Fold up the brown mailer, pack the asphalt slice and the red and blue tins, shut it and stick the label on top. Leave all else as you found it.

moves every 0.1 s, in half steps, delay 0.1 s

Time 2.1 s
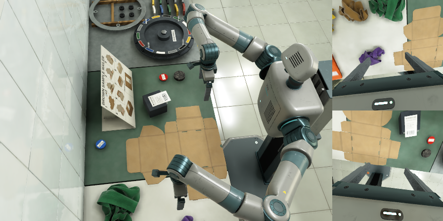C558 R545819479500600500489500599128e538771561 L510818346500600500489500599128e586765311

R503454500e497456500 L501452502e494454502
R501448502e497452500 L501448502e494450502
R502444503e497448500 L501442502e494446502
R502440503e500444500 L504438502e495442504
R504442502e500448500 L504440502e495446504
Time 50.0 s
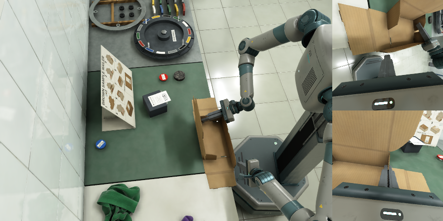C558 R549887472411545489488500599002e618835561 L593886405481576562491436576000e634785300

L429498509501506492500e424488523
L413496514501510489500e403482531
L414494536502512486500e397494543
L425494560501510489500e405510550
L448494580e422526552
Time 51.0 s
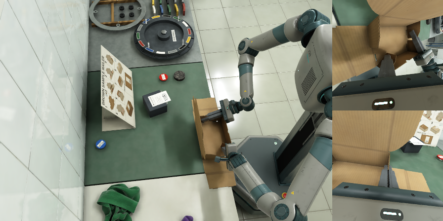C558 R549887472411545489488500599002e618835561 L576885427492577564490436576000e609793315

L509498506
L482498466
L471498429
L481498399
L504496394497500502500
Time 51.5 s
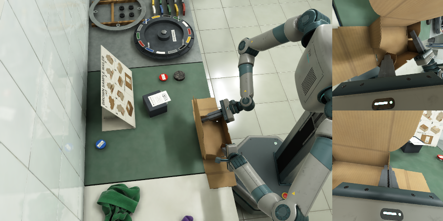C558 R549887472411545489488500599002e618835561 L574885420492576564490436576000e611788312

L522492407489496506500
L530486427483490511500
L531484441480486513500e578498463
L529482445477486515500e580504466
L528484448479482516500
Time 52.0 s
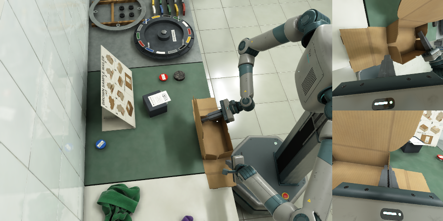C558 R549887472411545489488500599002e618835561 L579883403483582555490443582000e625783303

L530490457487470515500
L534498466497458515500
L538504474504452515500
L537506482511448514500
L534510489517448512500
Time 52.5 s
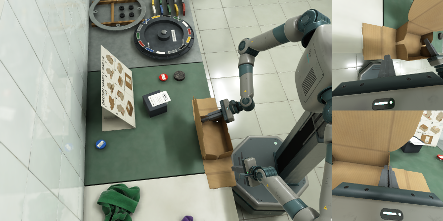C558 R549887472411545489488500599002e618835561 L586883395462581544473445579000e642787299

L532512496520448513500
L533514497523448513500
L535516496523444513500
L538518494525438513500e595564525
L541518494525436513500
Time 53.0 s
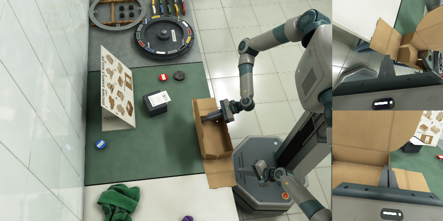C558 R549887472411545489488500599002e618835561 L593887394440571536451431554000e660797301

L538516494525442513500
L534512494521450511500
L528510497517458509500e602556548
L526510498514460509500e631558563
L526512495514462509500e659558582
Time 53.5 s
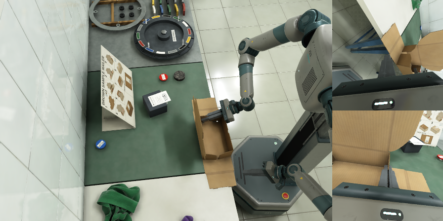C558 R549887472411545489488500599002e618835561 L599890393424561522443421523000e681809310

L527510492513464507500e657548589
L520508490e611530566
Le559514538
hold
hold
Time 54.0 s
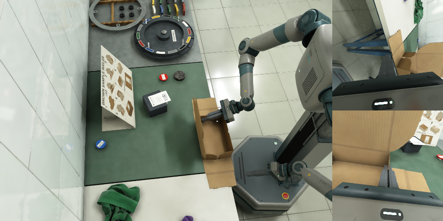C558 R549887472411545489488500599002e618835561 L603891391420558513443418509000e702815321

hold
L497520502500498507540e535520539
L492544503501498512540e572538581
L491564504501498514540e602554626
L492568503501500514521e613560660
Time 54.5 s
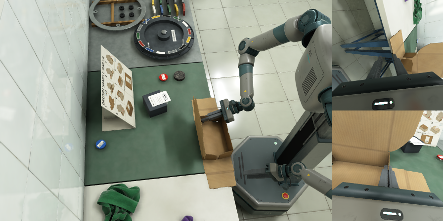C558 R549887472411545489488500599002e618835561 L601897392416553513447415508049e711820332

L488564501501500514500e599560679
L480558497501500512500e578562690
L469550496501500512500
L452540494501500512500
L438526492501500512500
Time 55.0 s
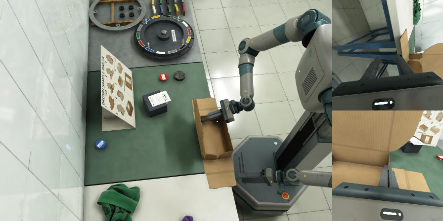C558 R549887472411545489488500599002e618835561 L596909391412545514455411507060e726833369

L442504494
L459482496501498504500
L476448501e481484409
L483420508e483470389
L481402517e480468389
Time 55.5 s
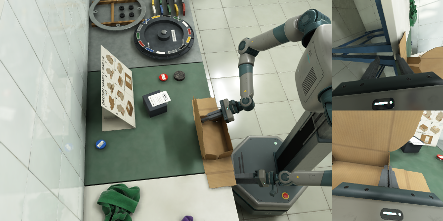C558 R548887473411545490489500599002e618835561 L586904391410542513459409506059e720836365

L478400527500502500500e476476413
L472412542500506500500e465490434
L467428553497510500500e447498437
L462438562494522499500
L461444565492538496500
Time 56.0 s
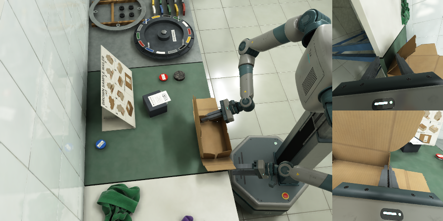C558 R548887473411545491490501599002e618836560 L581887399411543517458410509059e711833348

L462450559488558494500e342454336
L466456551484574492500e311422320
L473464541482576493500e310408341
L480470533485566494500e325408374
L485478529488556494500e347418408
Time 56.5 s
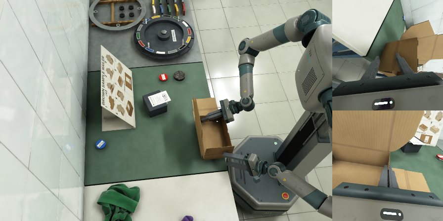C558 R548887472411545490489500599002e618835561 L574879409426549546464413534060e684824322

L486482528488550494500e358424433
L485484527489548496500e361424447
L485484524492542496500e372430462
L487488523492538496500e384436473
L490490523492534496500e392444484
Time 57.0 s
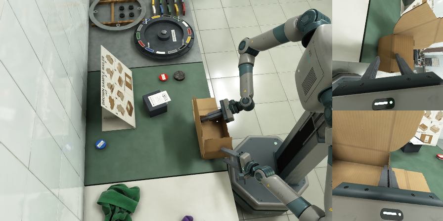C558 R548887473411545490489501599002e618835561 L571876413449557564476418553059e651805306

L491490524492534496500e394444490
L488492524493532498500e395446498
L488492524493532498500e394444503
L487494523488530497500e400450508
L488500524474526492500e412474520
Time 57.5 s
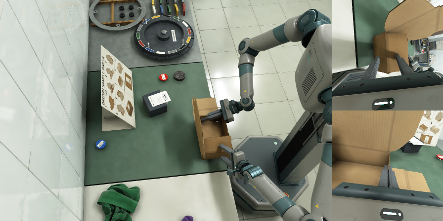C558 R548887473411545490489500599002e618835561 L569875417466562571487422562059e631794305

L491508527457520490500e416498534
L493516528440514488500e399512555
L494520525426506489500e378524578
L493524518417502490500e361532604
L493526513416498492500e355540629
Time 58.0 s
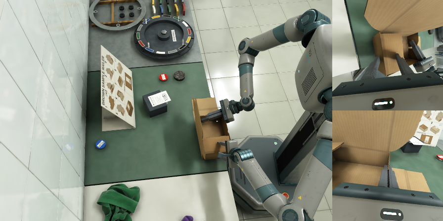C558 R549887473411545490488500599002e618835561 L568878421478585548490449585060e616794312

L493528508421498492500
L494530502430498494500
L493532490448498495500
L491532479459498496500
L488524461460498498500
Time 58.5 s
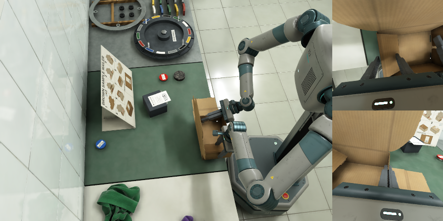C558 R549888473411545490488500599002e618836561 L567885420483599500488498599060e590802338

L486512455458500497500
L488502464468500497500
hold
hold
hold
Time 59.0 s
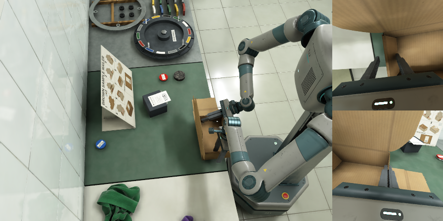C558 R549888472411545490489500599002e618836560 L565887415485597482488517598060e586802345

L499500498498500501500
hold
L500498500498500501460
L500498500498500501460
L501498502498500501460
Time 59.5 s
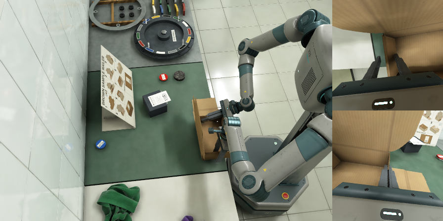C558 R549888471411545490489501599002e618836560 L565887416485597482488516598027e585802346

L503500490497498500473
hold
hold
hold
L500502497500500500500
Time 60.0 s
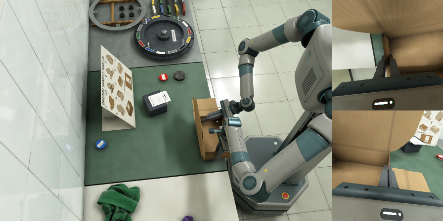C558 R549888472411545490489500599002e618836560 L565887415485597483488515598014e586802344

L500504500510500503500e509494483
L501504504518500504500
L499502506521498504500
L499500506517498502500
hold
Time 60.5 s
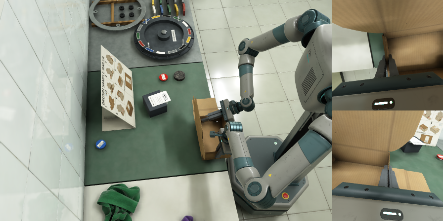C558 R549888472411545490489500599002e618836560 L565887416483598497488501599008e591801337

L500498503501498502500
hold
hold
hold
R502498503500498500537
hold
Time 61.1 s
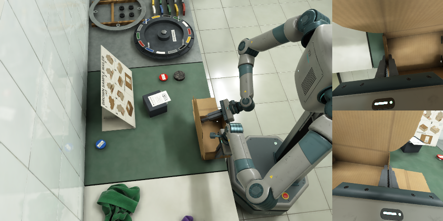C558 R548888472411545490489500599002e618836561 L565887416483598497488501599008e591801337

hold
hold
R504488499e490494500
R512454499e486488508
R523420500e487482515 L501500502
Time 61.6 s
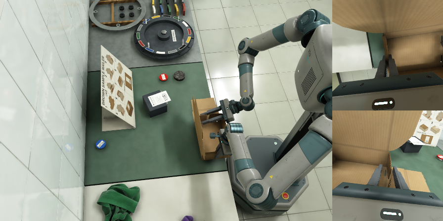C558 R549887472411545489488500599039e617835561 L565887416482598497487501599008e591801337

R530408507496502498500e494482522 L501506502
R539418521486508495500e508488530 L501510502
R558446549466520488500e541494550 L503510500
R576472580448532482500e577496574
R592492601432542477500e606492592
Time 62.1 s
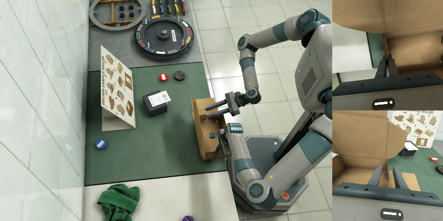C558 R557872477413548489494511599039e622832570 L564887416483598497488500599008e591801337

R599506606421548475500e624484599
R593526595415552477500e627482589
R584546577413554479500e626484572
R575564561411556483500e621488553
R566572550412556484500e612490538
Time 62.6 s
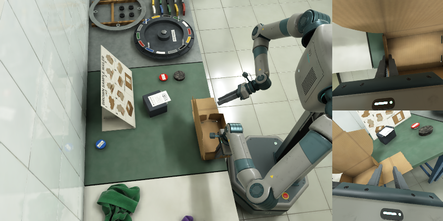C558 R576876496418556489532561573039e648829587 L564887416483598497488500599008e591801337

R555566539427548488500e591492526
R542552528443536491500e566492517
R534540522456528491500
R529536518460524493500e558498506
R525532516465522494500e574504498
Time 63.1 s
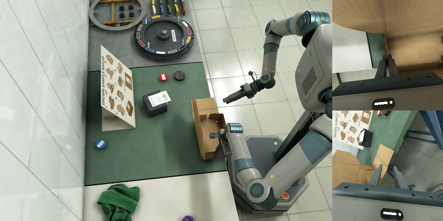C558 R586888503419557486553581525039e663828591 L564887416483598497488500599008e591801337

R519520511e562506495
R509508506489508499500e536504495
R502500503497502500500e512502499
hold
hold
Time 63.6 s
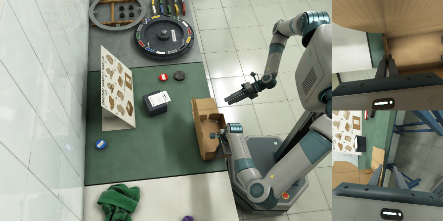C558 R588892505419557486556582510039e671829591 L564887416483598497488500599008e591801337

R494532495499500508521e553524467
R488568494497500515500e613548424
R484594495496502518500e657566380
R479590499498502517500e651564359
R467574500499502516500e618556354
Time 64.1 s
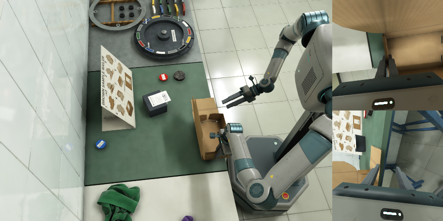C558 R586900504416552485551586508060e685835581 L564887416483598497488500599008e591801337

R450552498500500513500e565550372
R441532495499500511500e523542399
R448508495499500508500e503528438
R465482494e497514470
R480448493e502502496
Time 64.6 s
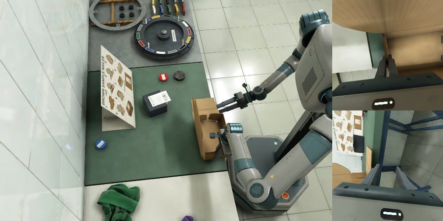C558 R575910503411543484542590507060e699845556 L564887416483598497488500599008e591801337

R484422489e503496508
R480404480e496498508
R473402468e477502513
R470412458501496502500
R470426448503488500500
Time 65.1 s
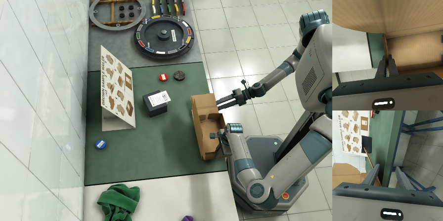C558 R571894499411543485542590507060e697845558 L564887416482598498486499599008e591801337

R472438441504476499500
R471442436509460498500
R477452440512438496500e354454625
R483460448516422495500e332426646
R487468460516418495500e329410639
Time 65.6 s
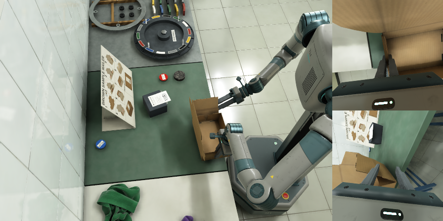C558 R565882487418545466539589523060e674840576 L564887416482598498485499599009e591801337

R488472464516424495500e332406613
R490478467514430495500e336402588
R493482468514436495500e340404567
R492486470511440494500e347404550
R494488469511444494500e350406532
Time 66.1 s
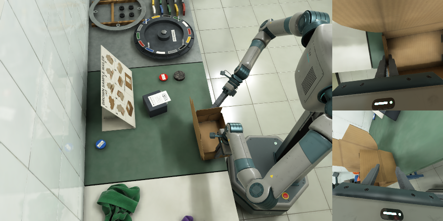C558 R563877480445553435523584549060e643822593 L564887416482598498486500599008e591801337

R494488469509446496500e352404518
R494488469510448497500e356404502
R495492471512450496500e360408489
R495494474512452496500e367410478
R493498475512452496500e389434467
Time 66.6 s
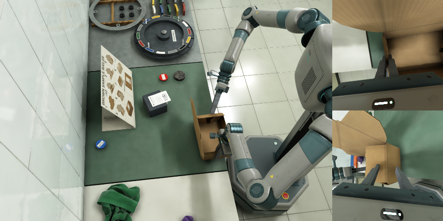C558 R561875475473559424505580560060e615803595 L564887416482598498486500599008e591801337

R493500475519460498500e407452461
R497504477532472498500
R502510476547486502500
R501518479564494504500
R498524481576500510500
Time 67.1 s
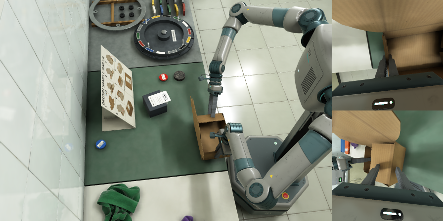C558 R561876470491574433491567574060e598796586 L564887416482598497487500599008e591801337

R496528485585502513500
R494530489585502513500
R492532493577502512500e408500347
R491536502564502511500e429500365
R489536511547502509500
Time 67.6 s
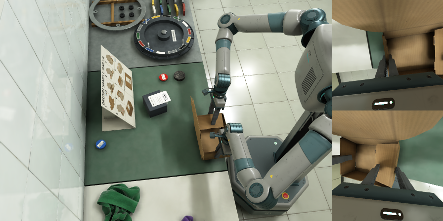C558 R561882468486597481488517598060e580796559 L564887416482598497487500599008e591801337

R485534524536502508500
R476524538538502506500 L504510499
R474512542540502507500
R480502533532500506500
hold
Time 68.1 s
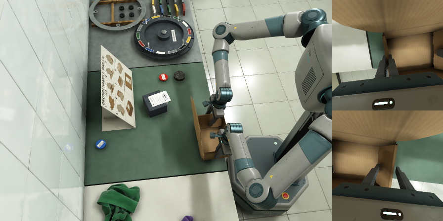C558 R557887473482598510488488599061e574796546 L564887416482598497487500599008e591801337

hold
hold
hold
hold
R500500500500502500460
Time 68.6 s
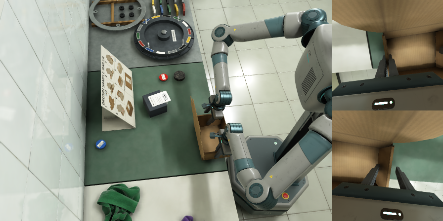C558 R556887475481597515488483598061e574796545 L564887416482598497487500599008e591801337

R500500500500500500460
R500500500500500500460
hold
hold
R501498504501500502468
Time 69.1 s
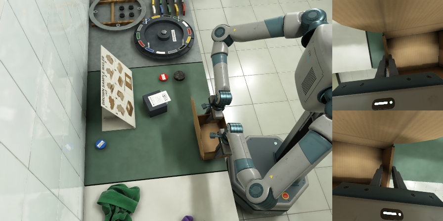C558 R556887474481597514488483598023e574796545 L564887417482598498487500599008e591801337

hold
hold
hold
hold
hold
R503502500500502500500
